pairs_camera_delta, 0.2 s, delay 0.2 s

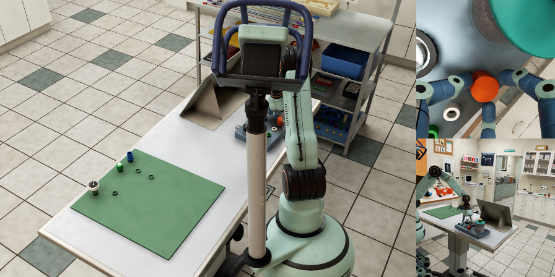R 319 -94 1897, 24 59 77, 93 10 -36, 38, tips 0 -26 146, 25 11 147, -22 17 147. Base. Camera 1225, 0 -76 -64

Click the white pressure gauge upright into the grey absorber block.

position x=-34 y=-18 z=-44 rotation rx=-1.8 ry=-1.4 rz=+0.5 grip=+2 thumb thumb_x=+0 thumb_y=-1 thumb_z=+0 index index_x=+0 index_y=+2 index_z=+0 middle middle_x=-2 middle_y=-2 middle_z=+0 | base forward=+0 left=+0 turn_left=+0.0
